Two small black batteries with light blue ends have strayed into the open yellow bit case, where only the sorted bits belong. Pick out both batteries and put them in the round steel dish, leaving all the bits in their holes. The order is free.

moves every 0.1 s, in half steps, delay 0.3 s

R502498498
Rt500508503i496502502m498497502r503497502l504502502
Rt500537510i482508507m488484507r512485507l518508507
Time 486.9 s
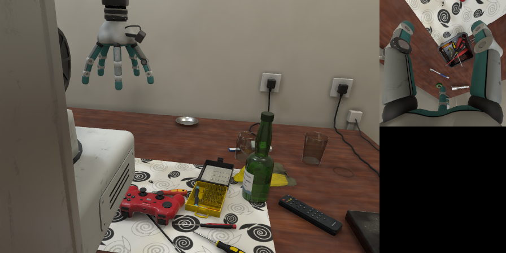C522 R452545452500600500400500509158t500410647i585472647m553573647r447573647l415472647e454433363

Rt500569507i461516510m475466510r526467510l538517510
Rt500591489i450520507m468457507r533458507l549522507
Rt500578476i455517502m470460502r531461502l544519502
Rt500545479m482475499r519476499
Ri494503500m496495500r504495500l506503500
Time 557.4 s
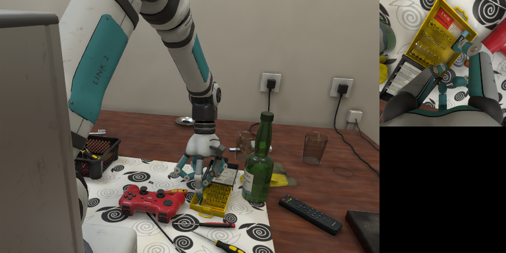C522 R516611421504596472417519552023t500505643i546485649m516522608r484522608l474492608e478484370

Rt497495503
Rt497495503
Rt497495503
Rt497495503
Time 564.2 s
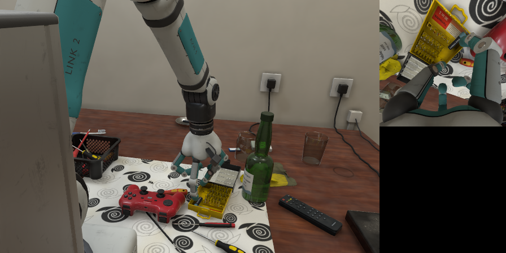C522 R514605418509600503420505560020t500500646i560480647m516522608r484522608l474492608e471473352

R500504496508502496500
R498500496508498496500
R498500496504494500500
R500498500500490500500
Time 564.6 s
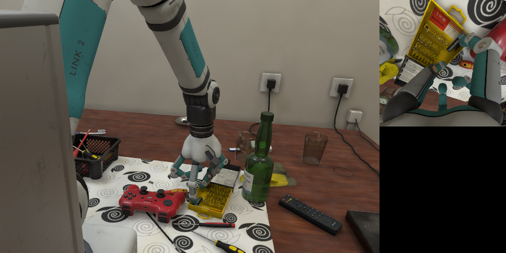C522 R514607418508600501422506562020t500500646i560480647m516522608r484522608l474492608e472474354

R502498498500484500500
R500500498500480500500
R500498496500480500500
R500498496500480500500
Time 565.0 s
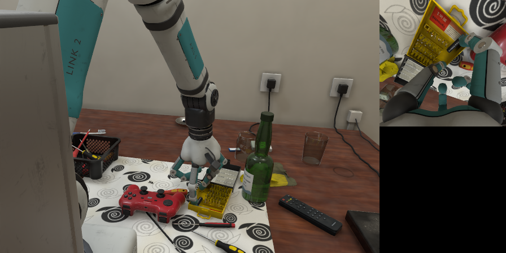C522 R514607417509600505420504560020t500500646i560480647m516522608r484522608l474492608e472473352

R500500496502478500500
R500500496502478500500
R498498496502480500500
R498498496498484500500
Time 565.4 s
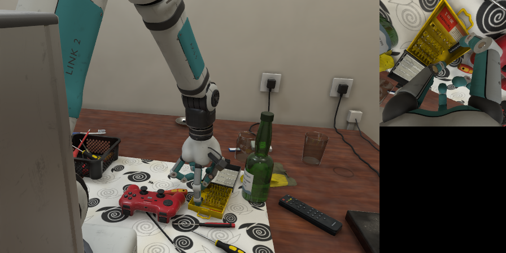C522 R514607417508600505412505548020t500500646i560481647m516522608r484522608l474492608e472473352

R500498496492488500500
R500496500490500499500
R502492502492514500500
R502492502496530500500
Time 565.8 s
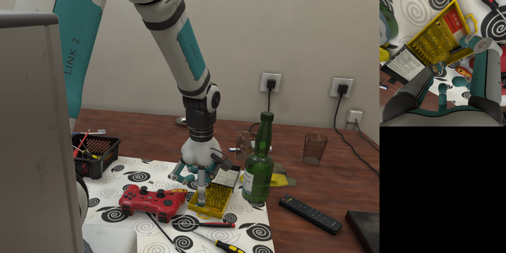C522 R514607417507600507405504532020t500500646i560480647m516522608r484522608l474492608e472473351

R500496502500542502500
R500498502500540500500
R500500500500528500500
R500500498500514500500
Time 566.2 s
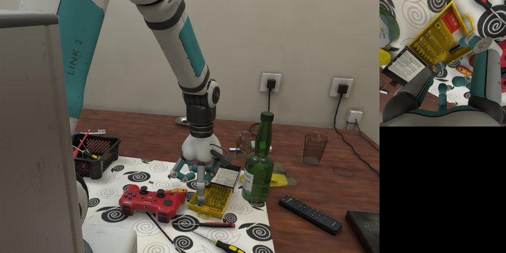C522 R514606417508600501409507541020t500500646i560480647m516522608r484522608l474492608e472473353

hold
hold
hold
hold
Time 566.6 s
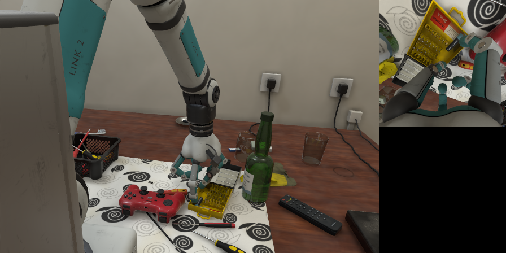C522 R514606417507600499420506559020t500500646i560480647m516522608r484522608l474492608e472474354

hold
hold
hold
hold
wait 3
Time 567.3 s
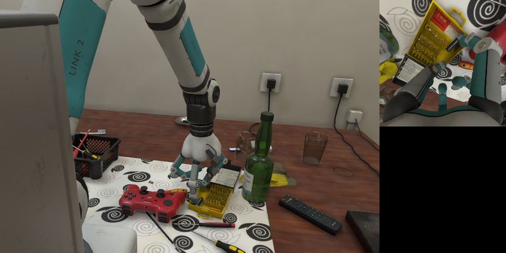C522 R514606417507600499420507560020t500500646i560480647m516522608r484522608l474492608e472474354

R502504500502506500500
R502508500506510498500
R500504498512506497500
R500498496514500495500
R500498496510498497500
R500500498504494498500
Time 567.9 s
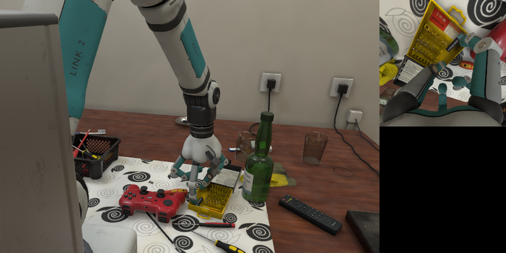C522 R514607418508600500422506563020t500500646i560480647m516522608r484522608l474492608e473474354

R500500500498488500500
R500498500496482502500
R500498498496480502500
R500498498498480500500
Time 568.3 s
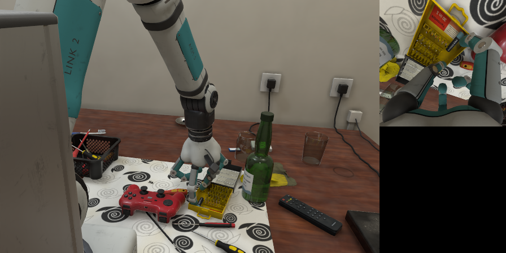C522 R514607417510599508422503562020t500500646i560480647m516522608r484522608l474492608e471473351

R500498498498480500500
R500500496500480500500
R500500496500480500500
R500498496502480500500
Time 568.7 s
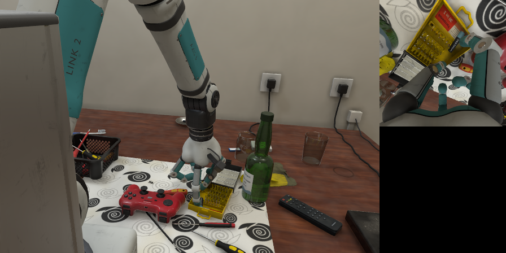C522 R514607418508599506413504550020t500500646i560480647m516522608r484522608l474492608e472473352

R500498496504480500500
R500498494504480500500
R498498496502484500500
R498500498498490500500
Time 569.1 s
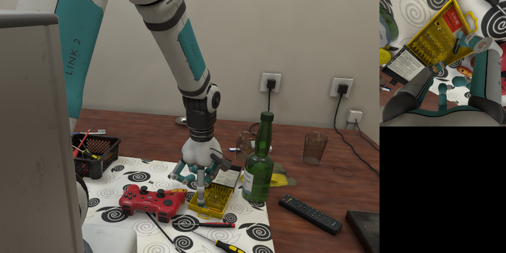C522 R514608417508599507407504538020t500500646i560481647m516522608r484522608l474492608e472473351

R500500500492494500500
R502498502486500499500
R500494504488514499500
R500492504494528500500
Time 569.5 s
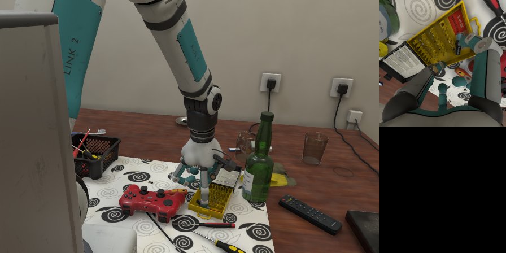C522 R514607417506599509403504525020t500500646i560480647m516522608r484522608l474492608e472473350

R502494502500538500500
R502496502502544500500
R502498500500536500500
R500500498500524500500
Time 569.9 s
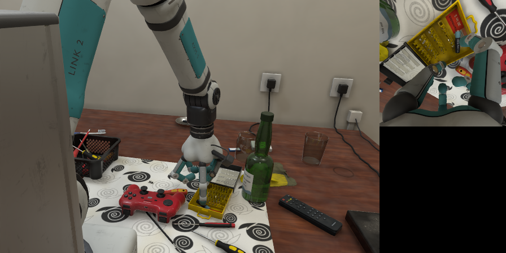C522 R514607417507600501406506533020t500500646i560480647m516522608r484522608l474492608e472474353

R500500498500512500500
hold
hold
hold
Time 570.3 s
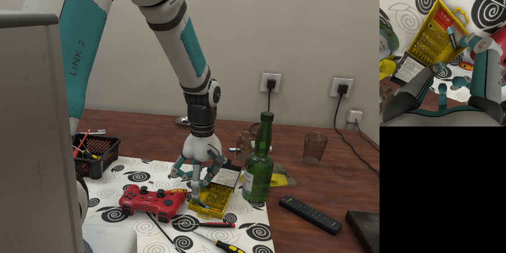C522 R514607418507600499418506557020t500500646i560480647m516522608r484522608l474492608e473474354

hold
R498498496500488504500
R498496494498476506500
R498496492498468504500
R498498492500464502500
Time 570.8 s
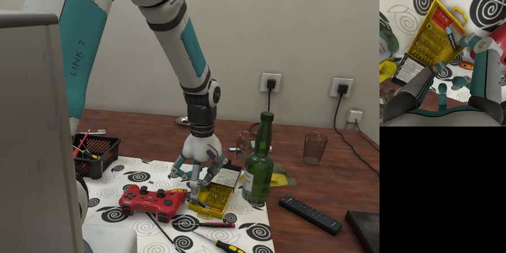C522 R514607418507600499418506557020t500500646i560480647m516522608r484522608l474492608e473474354

R497498490502464502500
R497498490502464502500
R499498490500464502500
R499498490500464502500
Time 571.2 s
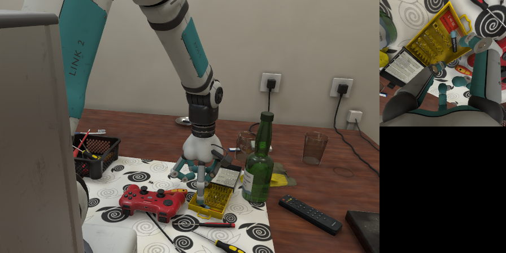C522 R514606416504600499406504535020t500500646i560480647m516522608r484522608l474492608e473474353

R497498490500464502500
R497498490498464502500
R497498490496464504500
R496498492496464502500
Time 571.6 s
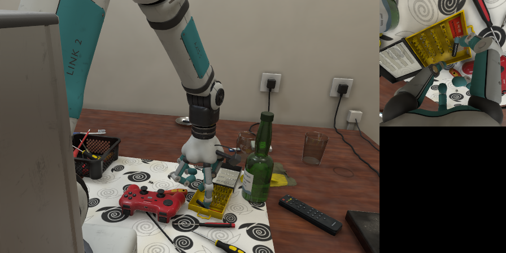C522 R513606414502600501400502508020t500500646i560480647m516522608r484522608l474492608e473473352

R496500492496464500500
R496502492496464498500
R496502494496468498500
R496502494496472498500
